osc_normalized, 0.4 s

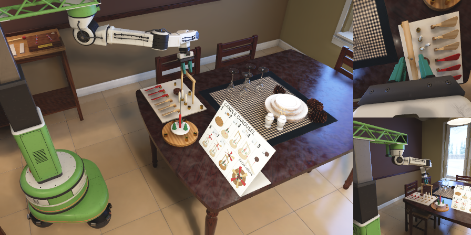R 905 -53 215, -3 -33 -94, -100 7 0, 35. Base. Camera 30 -1498 1264, 37 67 -65, 88 -48 0

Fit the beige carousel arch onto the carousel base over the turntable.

[0.001, -0.035, -0.086, 0.000, 0.002, 0.013, 0.25, 0.000, 0.000, 0.000]
